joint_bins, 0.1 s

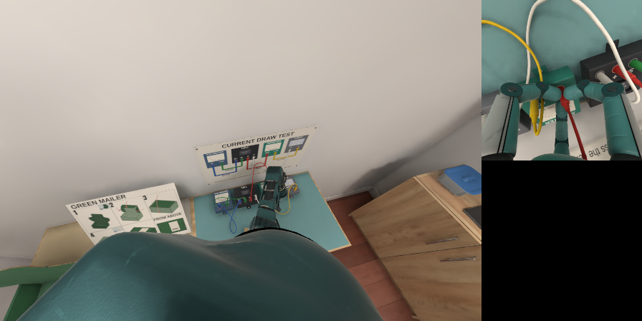R joints -14 20 68 -23 -93 -76, 477 98 45, 1 29 -96, 0 96 29, 8, tips 0 -10 135, 11 6 134, -12 7 135. Torso joints 802. Base. Head 31 54. Camera 87 35 887, 50 31 -81, 52 -85 0

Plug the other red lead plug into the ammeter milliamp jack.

128 126 134 128 124 127 7 128 128 128 128 128 128 128 128 128 128 128 128 128 128 128
